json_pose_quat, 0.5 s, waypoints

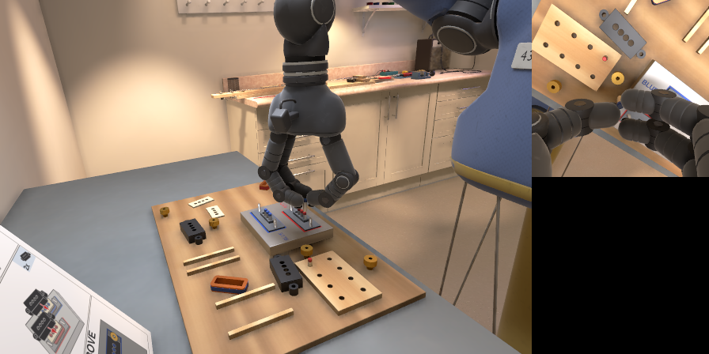R 545 -83 97, 1 1 -100, 59 -81 0, 0, tips 0 -12 158, 15 10 160, -15 9 159. Camera 749 333 319, -30 -88 -36, -94 34 -6
{"arm": {"position": [0.545, -0.083, 0.097], "rotation": [0.003, -0.951, -0.310, -0.005], "gripper": 0.000, "thumb": [0.000, -0.012, 0.158], "index": [0.015, 0.010, 0.160], "middle": [-0.015, 0.009, 0.159]}}

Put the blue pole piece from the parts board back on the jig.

{"arm": {"position": [0.571, -0.193, 0.072], "rotation": [-0.004, -0.953, -0.301, 0.000], "thumb": [0.000, -0.010, 0.157], "index": [0.015, 0.009, 0.160]}}
